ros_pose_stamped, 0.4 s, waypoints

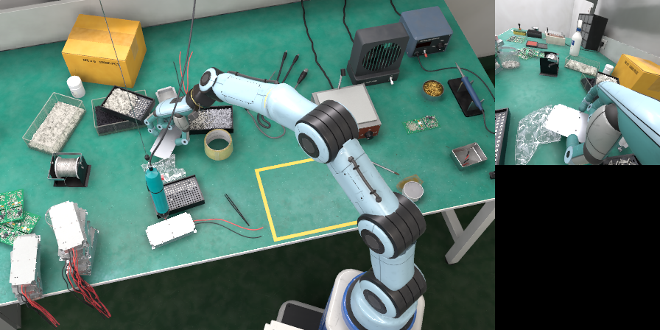R 512 713 44, -35 7 -93, 7 100 4, 34, tips 19 21 133, 19 91 133, 7 53 75, -12 50 67, -26 50 61. Camera -301 192 1438, 49 16 -86, 30 -95 -1
pose: {position: {x: 0.5121, y: 0.7125, z: 0.0436}, orientation: {x: -0.031, y: -0.983, z: -0.028, w: 0.180}}
gripper: {position: 0.0335}
thumb: {thumb_x: 0.0191, thumb_y: 0.0205, thumb_z: 0.1329}
index: {index_x: 0.0185, index_y: 0.0906, index_z: 0.1328}
middle: {middle_x: 0.0074, middle_y: 0.0531, middle_z: 0.0745}
ring: {ring_x: -0.0123, ring_y: 0.0504, ring_z: 0.0667}
little: {little_x: -0.0261, little_y: 0.0496, little_z: 0.0609}

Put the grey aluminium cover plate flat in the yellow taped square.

pose: {position: {x: 0.4803, y: 0.5767, z: 0.0850}, orientation: {x: 0.115, y: -0.976, z: -0.010, w: 0.187}}
gripper: {position: 0.0180}
thumb: {thumb_x: 0.0190, thumb_y: 0.0338, thumb_z: 0.1299}
index: {index_x: 0.0203, index_y: 0.0772, index_z: 0.1289}
middle: {middle_x: 0.0074, middle_y: 0.0529, middle_z: 0.0752}
ring: {ring_x: -0.0126, ring_y: 0.0507, ring_z: 0.0663}
little: {little_x: -0.0253, little_y: 0.0487, little_z: 0.0613}
